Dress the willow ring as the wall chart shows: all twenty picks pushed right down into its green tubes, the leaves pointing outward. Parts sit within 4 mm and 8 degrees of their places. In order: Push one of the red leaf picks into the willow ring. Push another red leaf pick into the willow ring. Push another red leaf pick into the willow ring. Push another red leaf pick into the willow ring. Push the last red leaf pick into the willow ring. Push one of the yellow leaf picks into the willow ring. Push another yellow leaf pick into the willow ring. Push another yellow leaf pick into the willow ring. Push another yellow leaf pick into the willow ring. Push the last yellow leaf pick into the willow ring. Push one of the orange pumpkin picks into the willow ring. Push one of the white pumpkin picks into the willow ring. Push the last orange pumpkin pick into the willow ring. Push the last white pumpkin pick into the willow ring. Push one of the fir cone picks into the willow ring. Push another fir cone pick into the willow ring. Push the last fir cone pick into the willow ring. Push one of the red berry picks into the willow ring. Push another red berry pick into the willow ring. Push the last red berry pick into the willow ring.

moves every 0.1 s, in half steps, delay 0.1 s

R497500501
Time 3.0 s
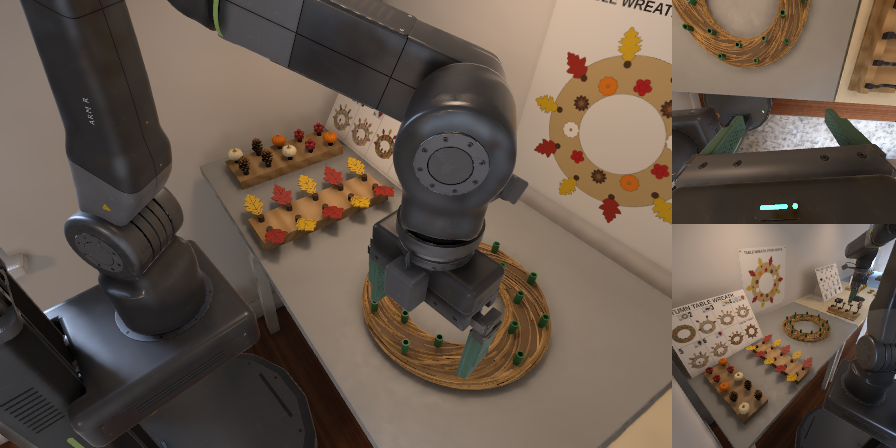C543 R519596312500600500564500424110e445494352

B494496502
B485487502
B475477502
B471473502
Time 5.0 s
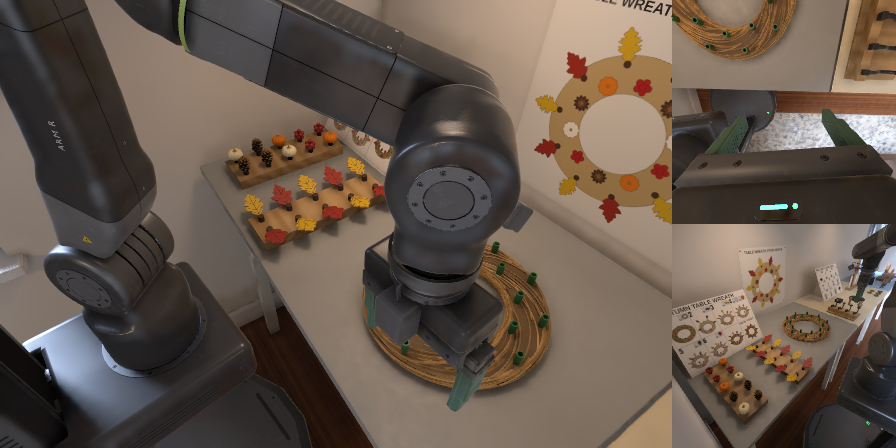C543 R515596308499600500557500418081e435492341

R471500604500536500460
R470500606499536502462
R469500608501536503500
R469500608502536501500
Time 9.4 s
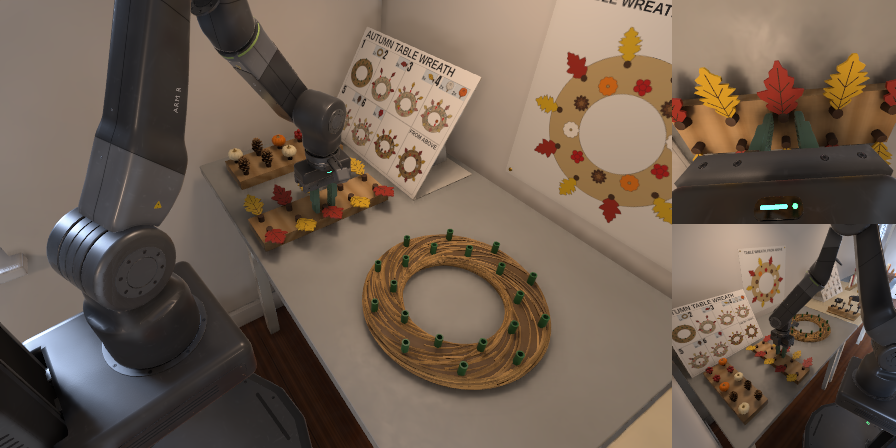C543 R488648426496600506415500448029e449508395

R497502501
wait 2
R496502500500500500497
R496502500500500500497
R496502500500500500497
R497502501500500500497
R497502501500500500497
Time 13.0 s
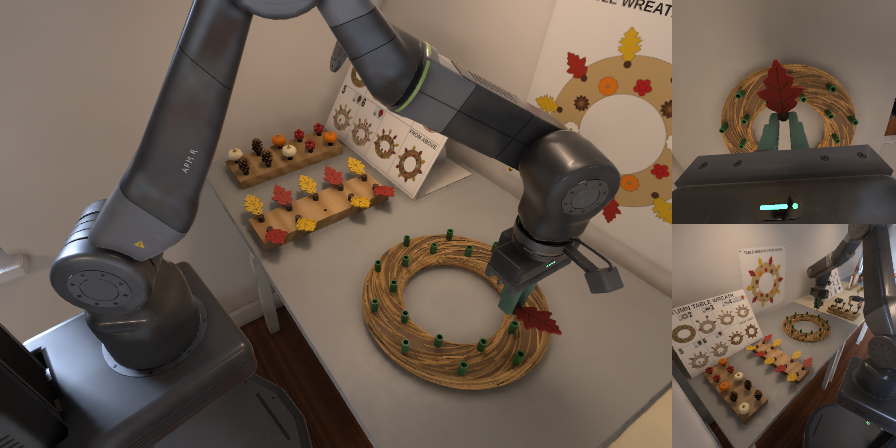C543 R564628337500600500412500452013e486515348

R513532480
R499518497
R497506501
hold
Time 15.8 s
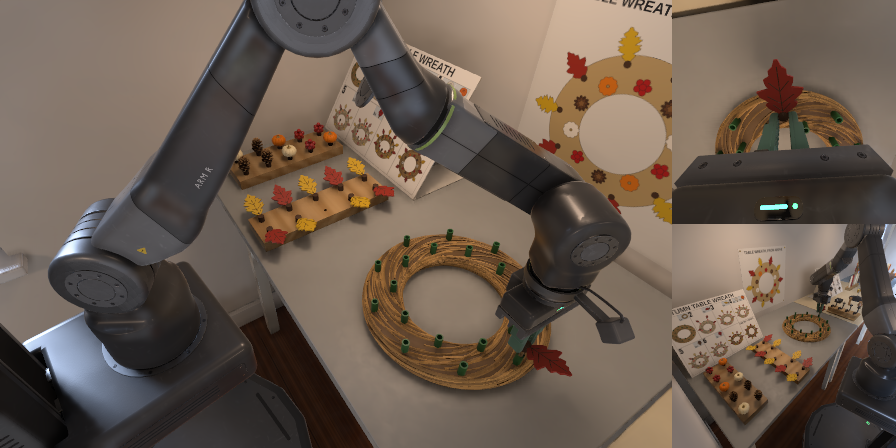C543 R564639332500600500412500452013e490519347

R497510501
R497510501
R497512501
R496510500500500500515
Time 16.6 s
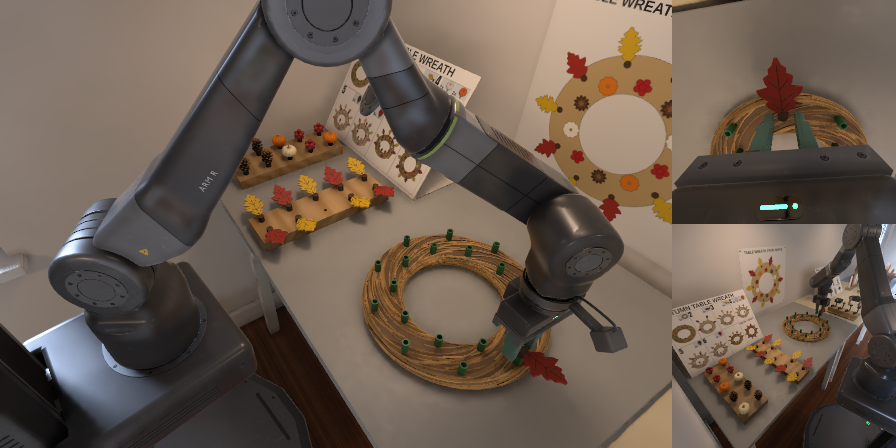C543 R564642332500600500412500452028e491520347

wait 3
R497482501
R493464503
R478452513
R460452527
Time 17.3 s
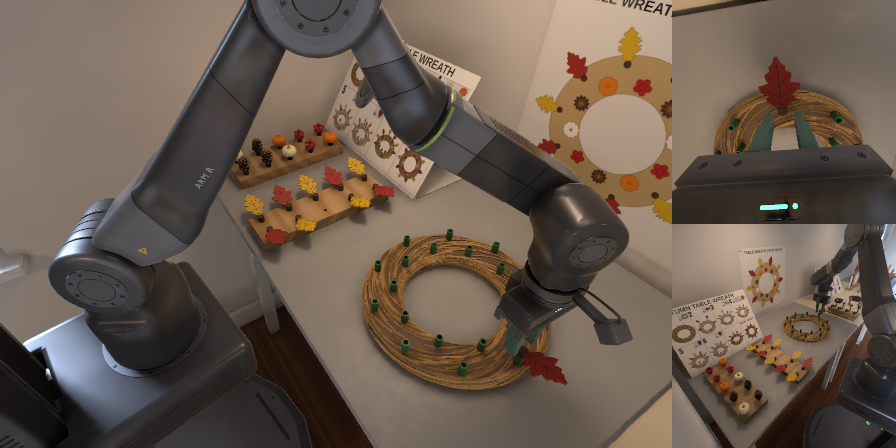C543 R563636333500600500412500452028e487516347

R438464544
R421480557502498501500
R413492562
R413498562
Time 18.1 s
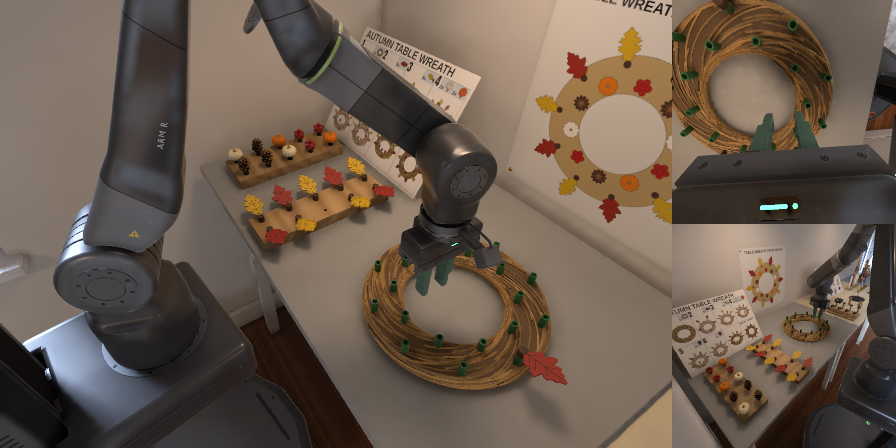C543 R529630357500600502413500450028e462501357

R411500561503498502500
R410500562
R410500562
R412500563502500501500
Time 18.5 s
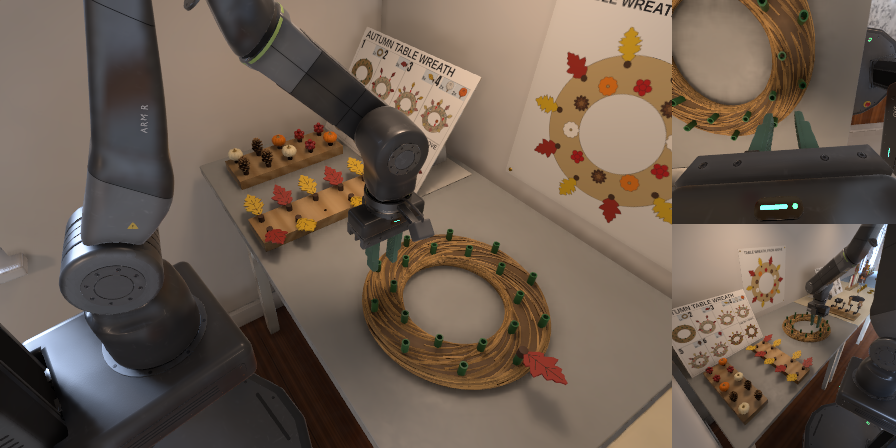C543 R508630372499600503414500450028e450497361

R412500563
R412502563
R412502563503498502500
R412500563
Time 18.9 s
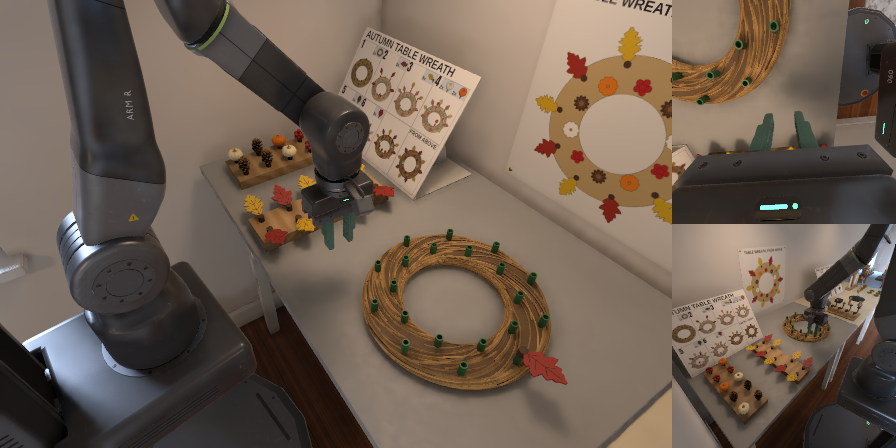C543 R492630383498600504414500449028e439494363

R411500565
R411500565
R411502565502498504500
R412506563
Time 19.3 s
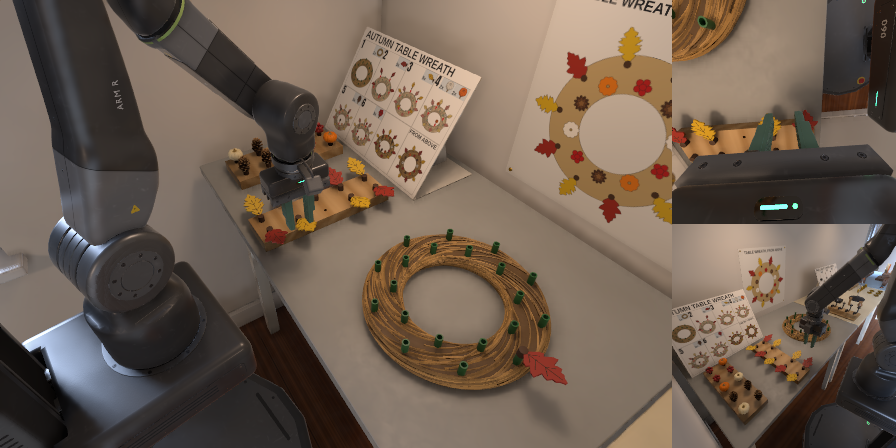C543 R472630398497600505415500448028e430493364

R418518558
R428530552502500501500
R455534536
R478530517
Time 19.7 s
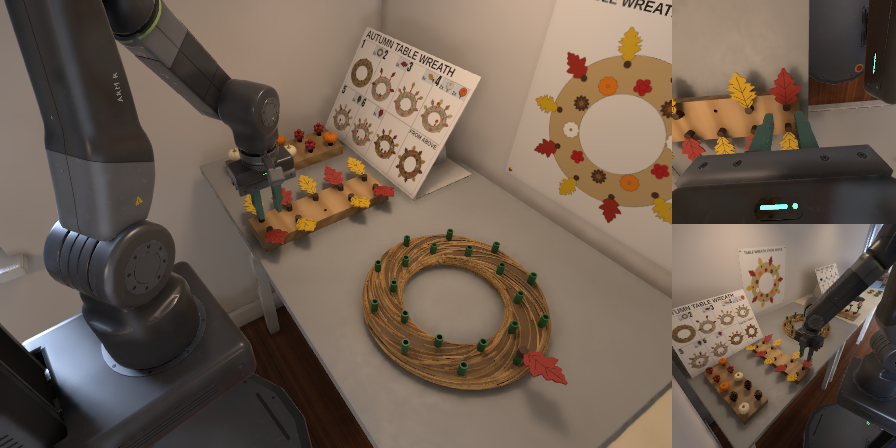C543 R460635407497600505415500448028e427495372

R490520505
hold
hold
hold
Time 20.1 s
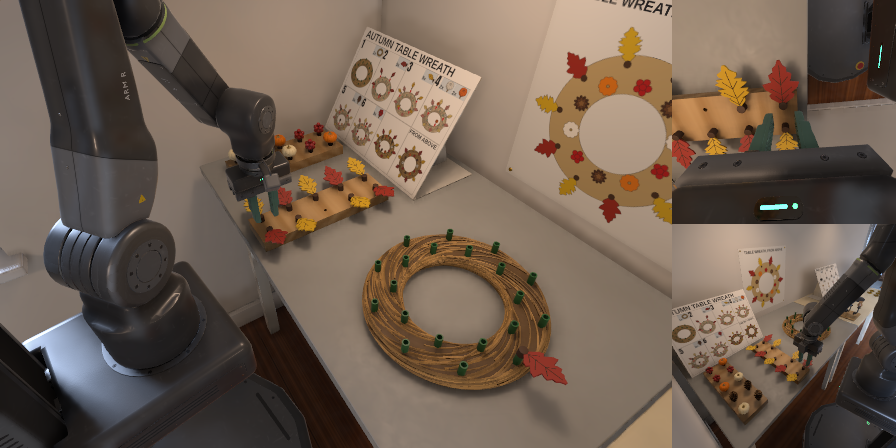C543 R459638407497600506415500448028e428495375

R498518503
R497534505
R496542507
R495540504
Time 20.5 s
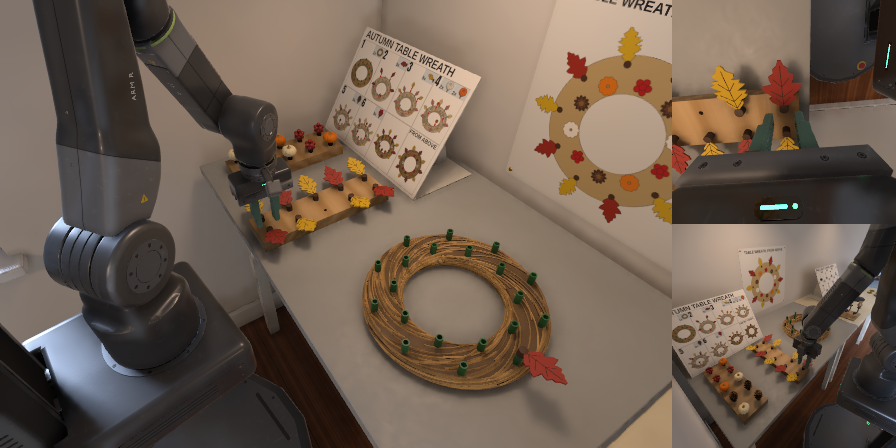C543 R459644408496600506415500448028e431498382

R495530501
R495518501
R495508501
hold
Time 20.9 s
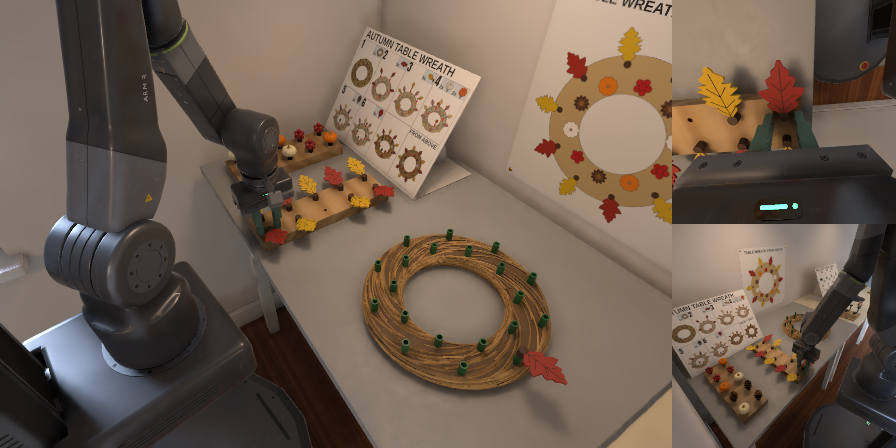C543 R459647408497600506415500448028e433501388

hold
R496502502500500500482
hold
hold
hold
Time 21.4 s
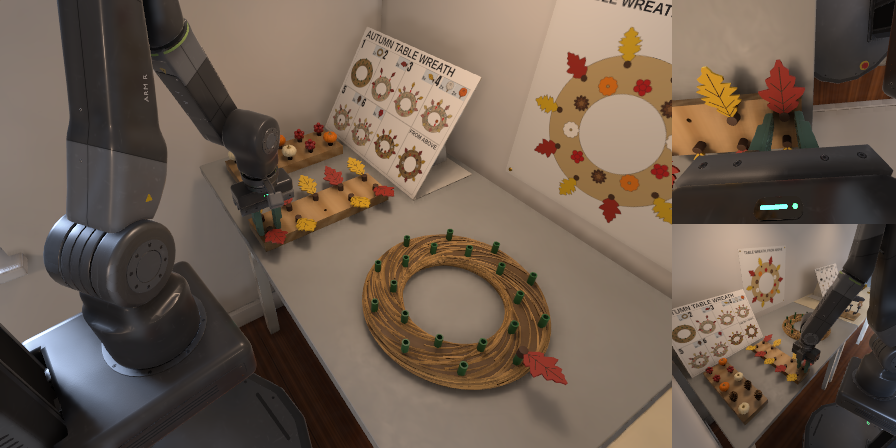C543 R459648408496600506415500448014e433501388

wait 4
R495502501
hold
hold
R496492500
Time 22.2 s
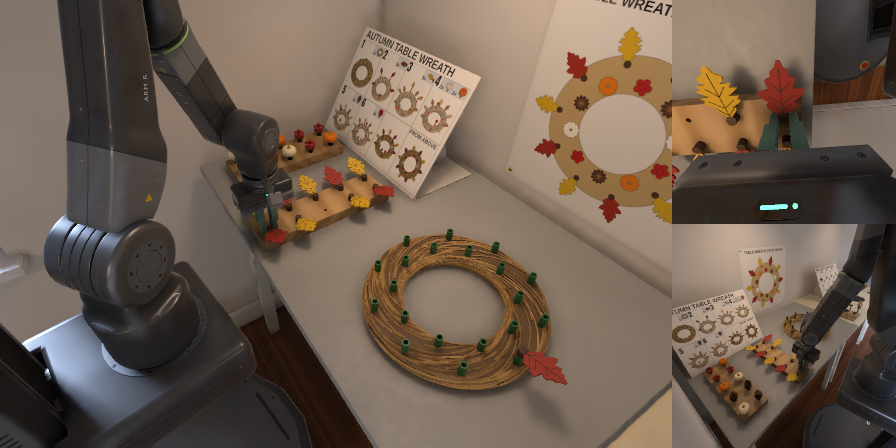C543 R459648408496600506415500448013e433501388

R496480500
R498464499
R499454497
R504442490498508499500
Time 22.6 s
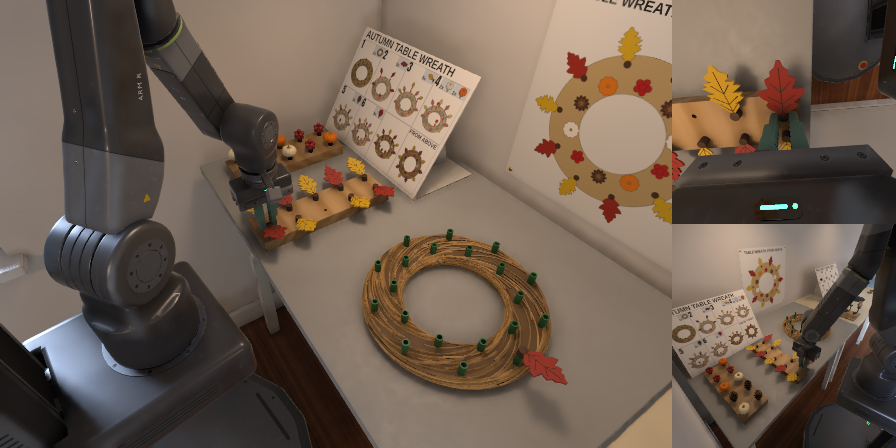C543 R459642408496600506415500448013e430497379

R512434484498516499500
R528438466498526499500
R545450450498534499500
R555470437497536498500
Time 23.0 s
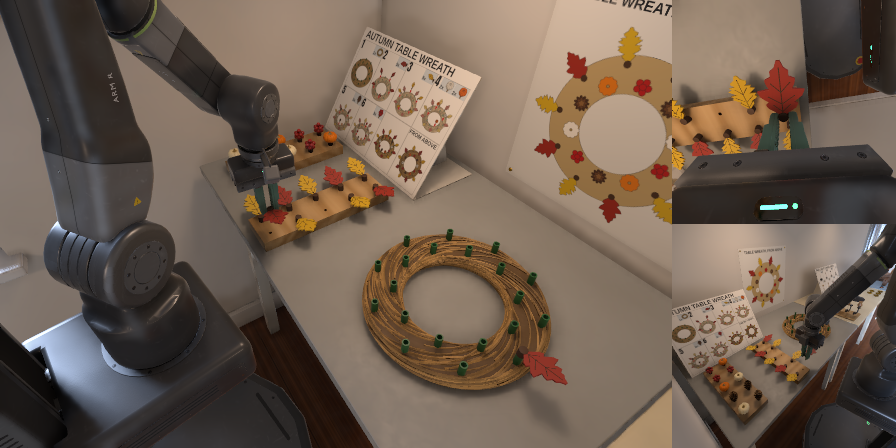C543 R465629402497600506408500461013e425492361

R561488432497536498500
R563500428497538498500
R564502426497538498500
R564502426497536498500
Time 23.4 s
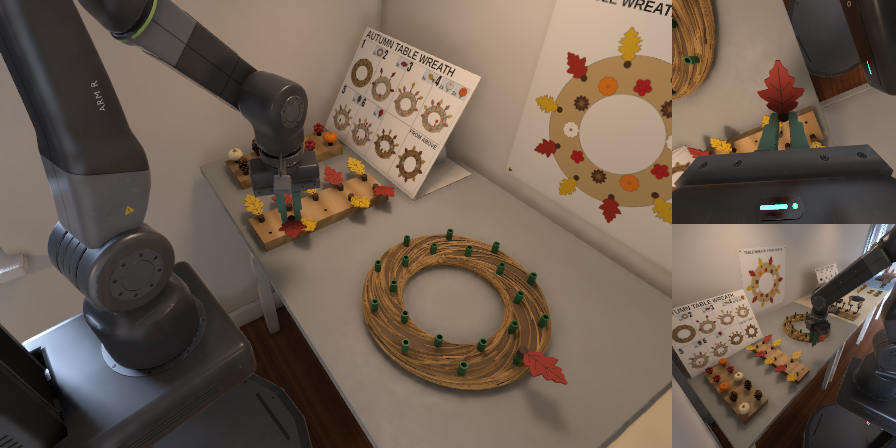C543 R480626385499600505400500491013e428492356

R564504426496536500500
R564504426496538500500
R565502427496538500500
R564502426496536500500
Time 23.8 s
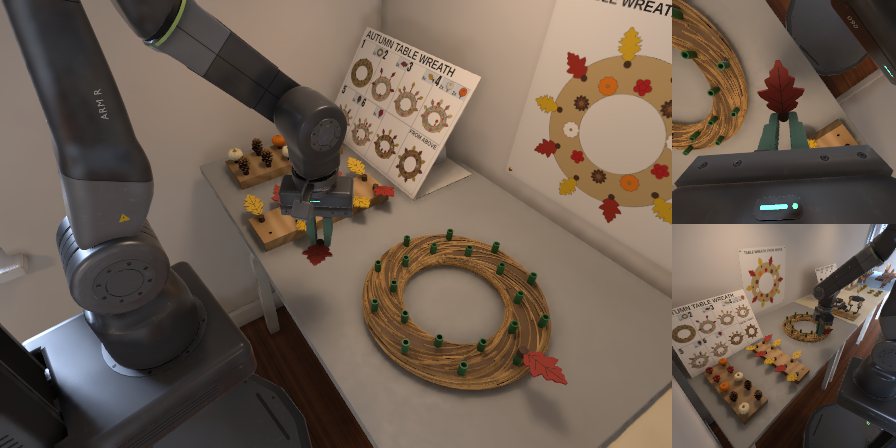C543 R493626372500600504401499515013e435493355

R564504426496536500500
R564504426497538498500
R564504426497538498500
R563506428496538500500
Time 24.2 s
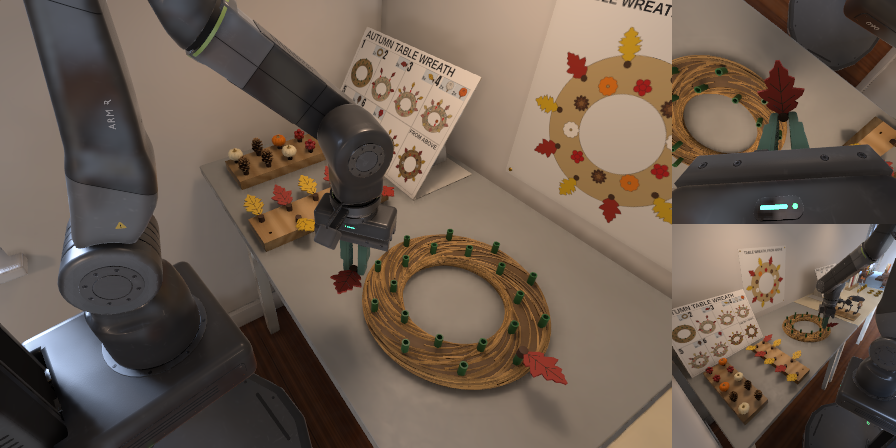C543 R507626356500600502409499541013e445495353

R563510428496536500500
R558524435497534501500
R548538445497532501500
R529542464497522501500
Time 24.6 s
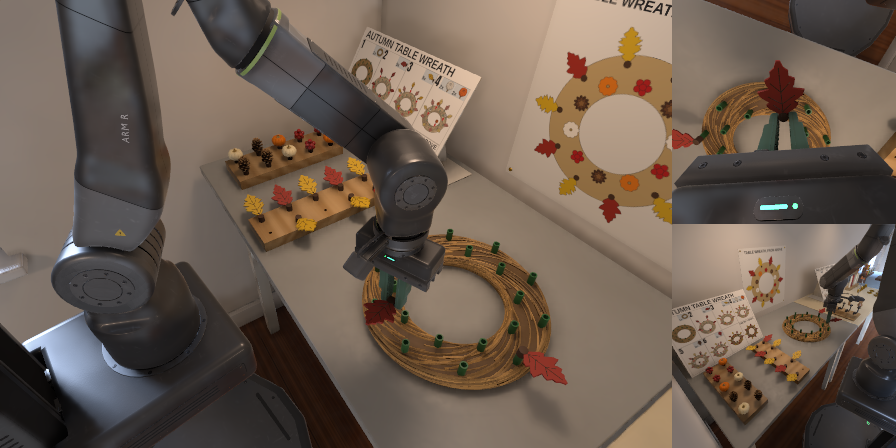C543 R521629342500600501423499564013e458499350

R512534484
R502520497
hold
hold
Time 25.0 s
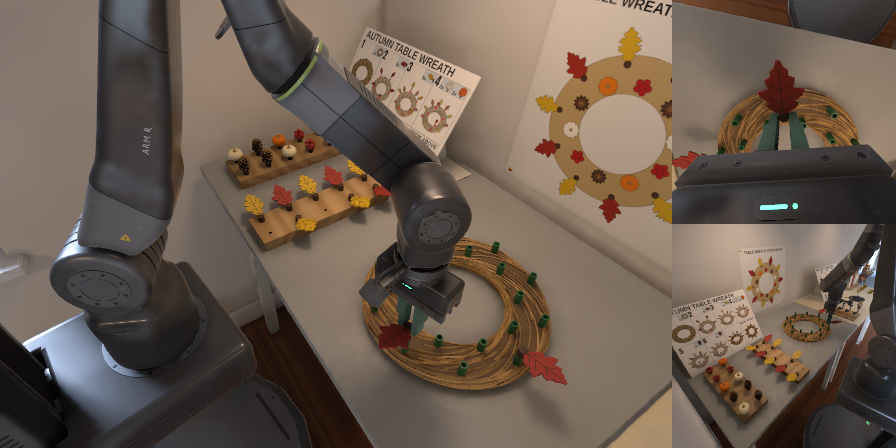C543 R524635338499600500427500569013e464501349

hold
R497502501
R497504501
R498506499
R498506499
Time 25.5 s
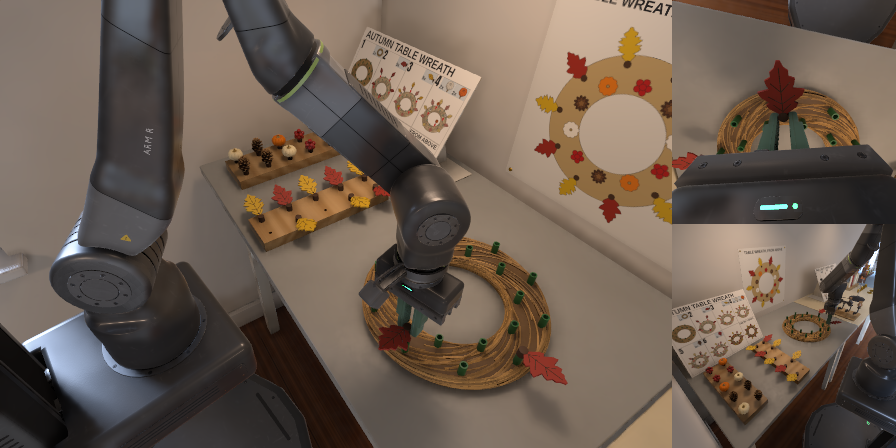C543 R524635338499600500427500569013e464502349

R498508499
R496510500
R496512500
R497512501
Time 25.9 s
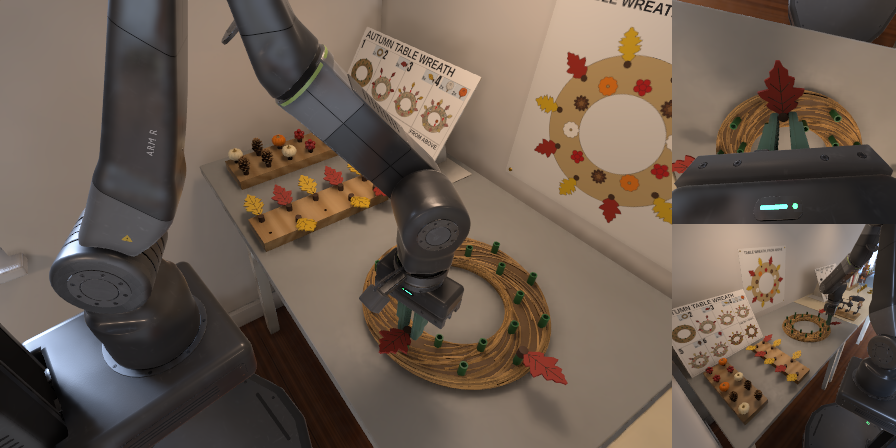C543 R524638338499600500427500569013e466502350

R497512501
R497512501
R497512501
R497512501
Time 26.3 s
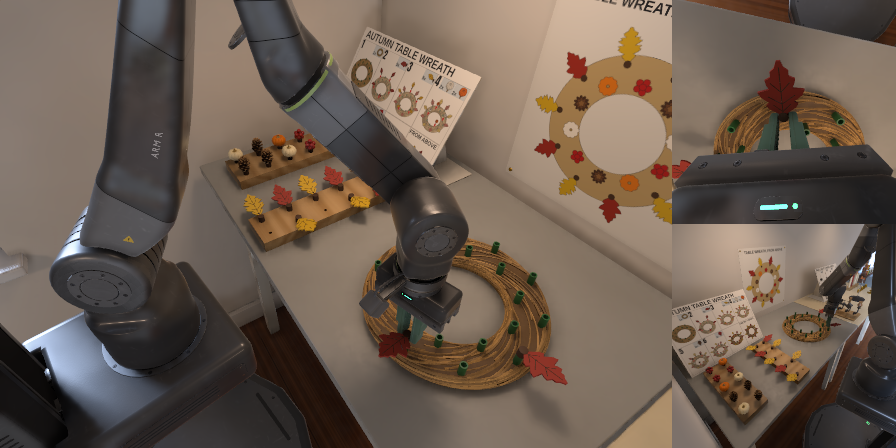C543 R524640338499600500427500569013e468503350

R497512501
R497510501
R497508501500500500515
hold
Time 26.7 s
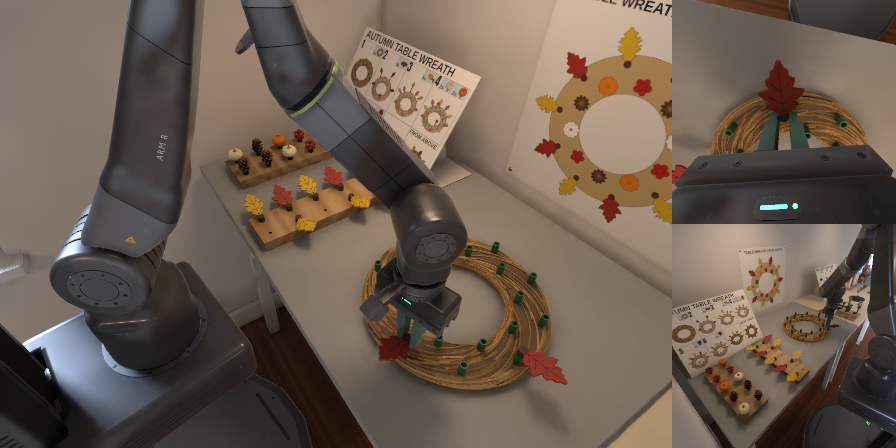C543 R524642338499600500427500569013e470505350

hold
hold
hold
hold
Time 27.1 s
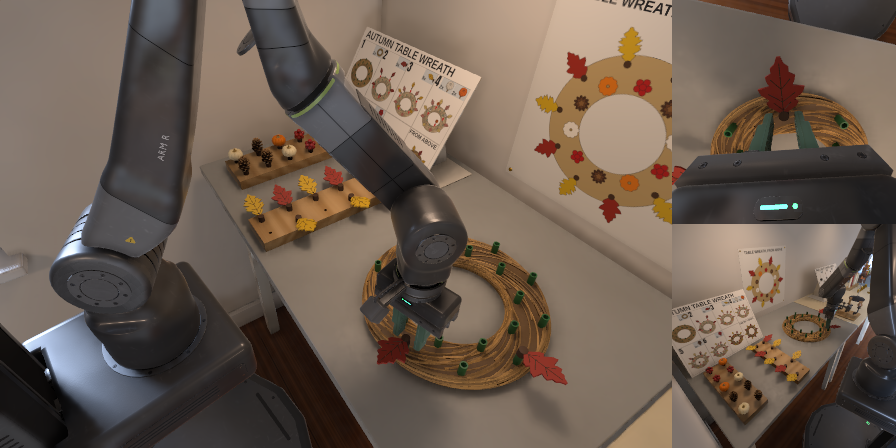C543 R524642338499600500427500569028e470505350

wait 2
R496484500
R493464503
R486452519499494497500
R473454540500484500500
R458466561499474502500
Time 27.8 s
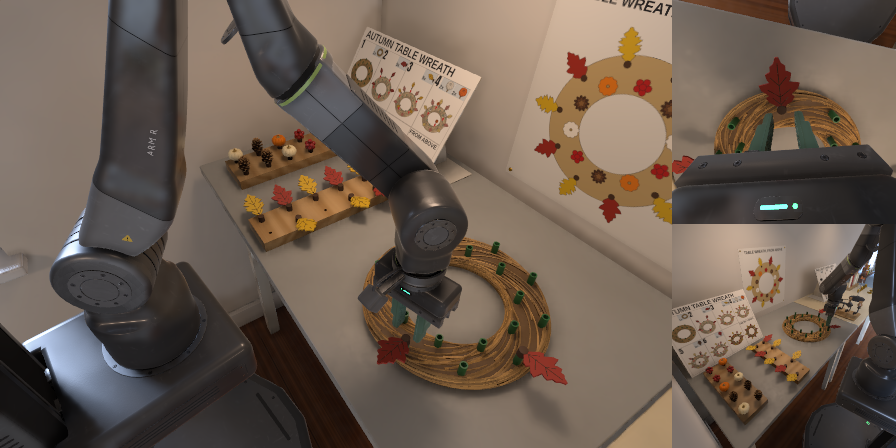C543 R522634340500600500425500566028e460500351

R448480578499468502500
R445492586497464501500
R444498588499462502500
R442500587499464502500
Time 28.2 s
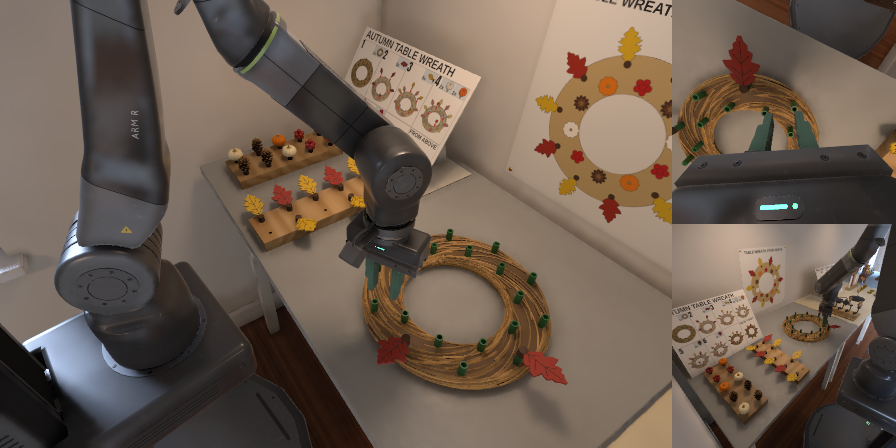C543 R512630357499600498411501546028e450497357

R442502587500464500500
R442502587500464500500
R442502587499462502500
R442502587499462502500
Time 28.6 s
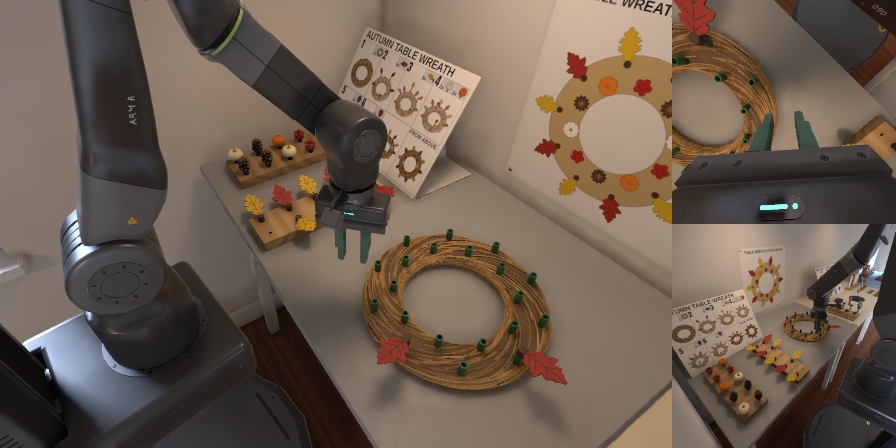C543 R499630377500600496401500516028e443495363

R444502588500464500500
R444500588500464500500
R443500589499464502500
R443502589499464502500
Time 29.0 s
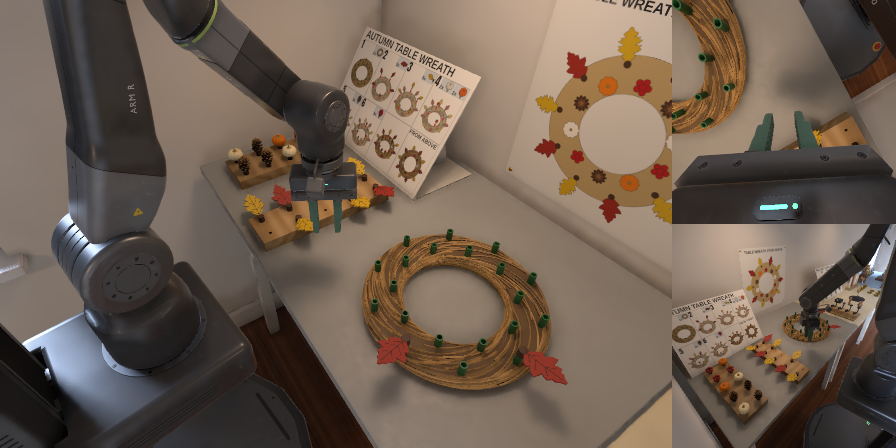C543 R489630393501600495400501492028e437495369

R444504588500464500500
R444504588500462500500
R442506587500464500500
R445518582498466499500
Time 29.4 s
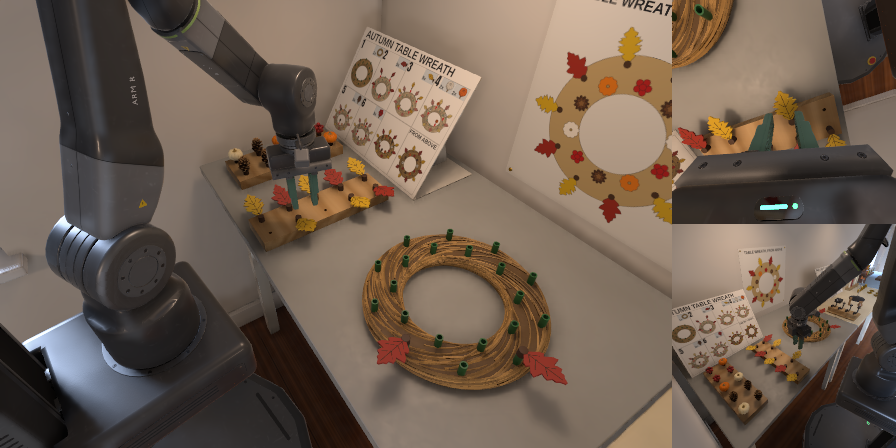C543 R475630414503600494407501462028e432497377

R453530572498468499500
R471536548499478502500
R485534524
R493522507
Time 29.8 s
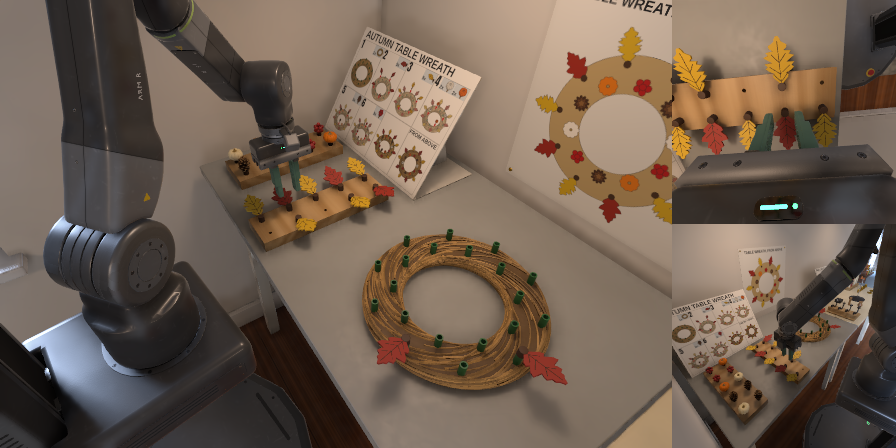C543 R469636424504600493415500448028e432501388

hold
hold
hold
R497518498
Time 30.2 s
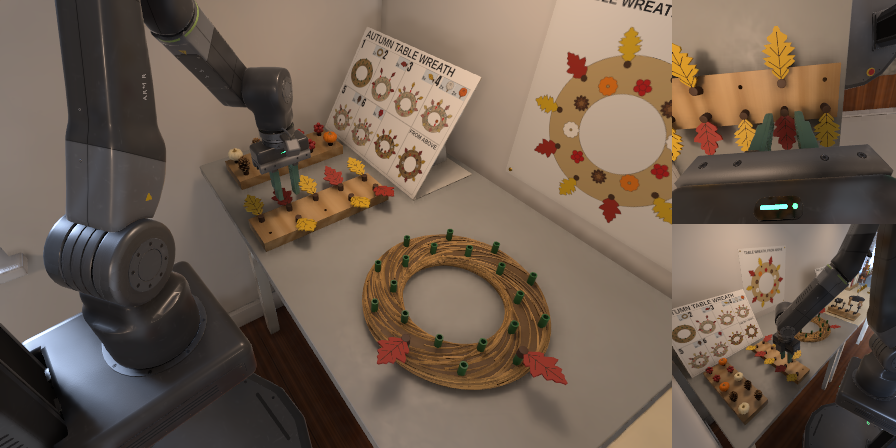C543 R469638424504600494414500448028e432501389

R497534498
R498542499
R498540499
R497530498
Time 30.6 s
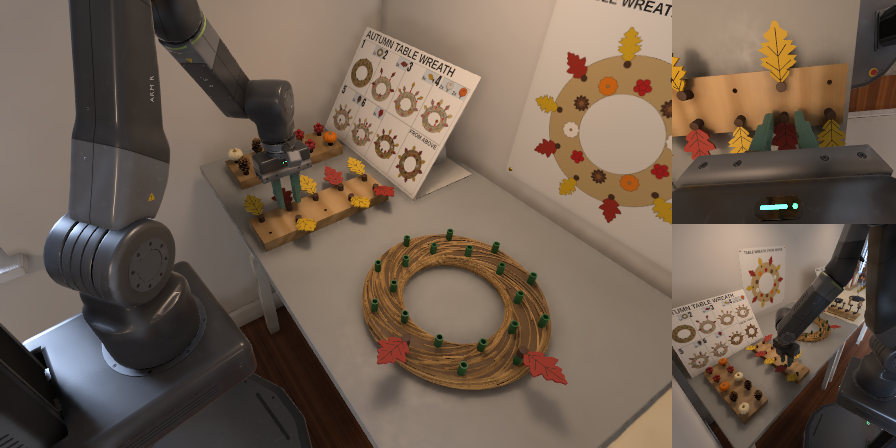C543 R469645424504600494414500448028e434505395

R497520498
hold
R497504501
hold
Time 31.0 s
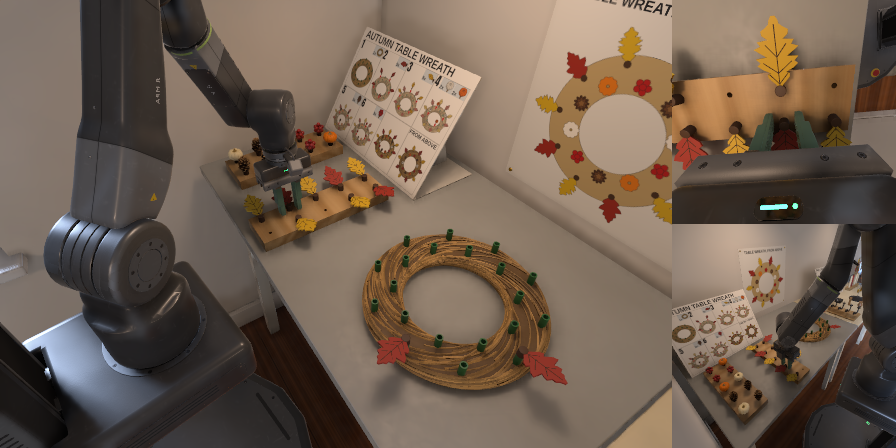C543 R469648424503600494414500448028e435506397

R496502502500500500482
hold
R496502500
hold
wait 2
